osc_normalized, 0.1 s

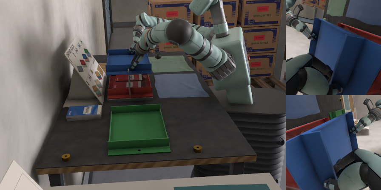R 604 -123 984, 48 17 -86, -34 94 0, 0, tips 12 32 104, 18 45 105, 2 45 105. L 503 153 984, 48 17 -86, -34 94 0, 0, tips 12 -33 104, 18 -45 106, 4 -45 105. Base. Camera 39 1508 1444, 27 -88 -39, -96 -28 -3

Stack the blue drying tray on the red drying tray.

[-0.002, 0.001, -0.015, 0.000, 0.000, 0.000, 1.00, 0.000, 0.000, 0.000, 0.000, 0.000, 0.000, 0.000, 0.000, 0.000, 0.000, 0.000, -0.017, 0.000, 0.000, 0.000, 1.00, 0.000, 0.000, 0.000, 0.000, 0.000, 0.000, 0.000, 0.000, 0.000, 0.000, 0.000, 0.000]
